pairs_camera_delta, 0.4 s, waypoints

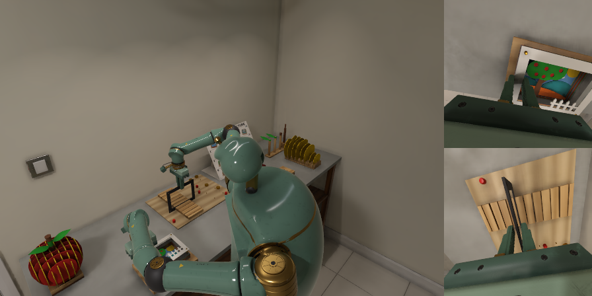R -224 206 1452, 2 90 44, -70 -30 64, 15. L -309 458 1074, 2 90 43, 72 -31 62, 17. Base. Camera 952, -2 -90 -44

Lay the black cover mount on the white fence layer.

R: position x=+0 y=-1 z=+0 rotation rx=+0.1 ry=+0.0 rz=-0.1 grip=-15 | L: position x=+0 y=+0 z=+0 rotation rx=+0.1 ry=-0.2 rz=+0.3 grip=-17 | base forward=+0 left=+0 turn_left=+0.0
